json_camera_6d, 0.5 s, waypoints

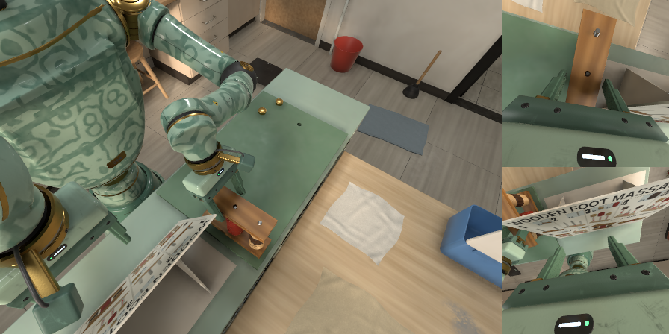R -206 126 339, -4 55 84, -58 67 -47, 80. L -47 77 565, 27 70 67, -56 67 -48, 67. Base. Camera 1552, 4 -55 -84
{"right": {"position": [-0.206, 0.126, 0.339], "rotation": [0.817, 0.502, -0.284, -0.575, 0.671, -0.468], "gripper": 0.080}, "left": {"position": [-0.047, 0.077, 0.565], "rotation": [0.782, 0.250, -0.571, -0.564, 0.674, -0.478], "gripper": 0.067}, "base": [0.000, 0.000, 0.000]}

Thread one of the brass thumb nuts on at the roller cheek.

{"right": {"position": [-0.206, 0.126, 0.339], "rotation": [0.817, 0.501, -0.286, -0.575, 0.671, -0.467], "gripper": 0.080}, "left": {"position": [-0.053, 0.032, 0.553], "rotation": [0.841, 0.192, -0.507, -0.470, 0.723, -0.506], "gripper": 0.067}, "base": [0.000, 0.000, 0.000]}
